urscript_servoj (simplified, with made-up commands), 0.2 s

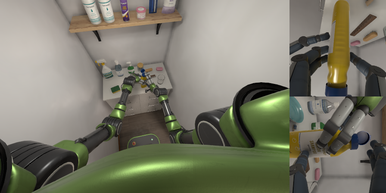R joints -2 -5 95 17 -47 -23, 638 -141 218, 95 32 -7, 7 2 100, 126, tips 0 -75 146, 12 77 145, -12 74 147. L joints -23 19 72 -1 -32 -119, 665 -116 196, 24 -71 -66, 95 32 0, 37, tips 0 29 145, 12 -25 146, -12 -25 146. Torso joints 816. Camera 97 -13 962, 44 -9 -89, -20 -98 0
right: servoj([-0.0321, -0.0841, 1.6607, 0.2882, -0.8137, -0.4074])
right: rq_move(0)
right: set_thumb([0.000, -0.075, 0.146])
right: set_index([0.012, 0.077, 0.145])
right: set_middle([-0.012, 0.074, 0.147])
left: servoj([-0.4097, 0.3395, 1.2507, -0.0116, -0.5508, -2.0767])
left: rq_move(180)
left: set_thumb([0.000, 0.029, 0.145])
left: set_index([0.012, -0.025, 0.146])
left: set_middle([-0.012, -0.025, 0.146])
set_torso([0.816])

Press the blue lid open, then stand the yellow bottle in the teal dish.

right: servoj([-0.0303, -0.0772, 1.6838, 0.2550, -0.8788, -0.3985])
right: set_index([0.012, 0.074, 0.147])
left: servoj([-0.4087, 0.3383, 1.2547, -0.0103, -0.5513, -2.0780])
left: rq_move(210)
left: set_thumb([0.000, 0.006, 0.137])
left: set_index([0.012, -0.008, 0.141])
left: set_middle([-0.012, -0.008, 0.141])
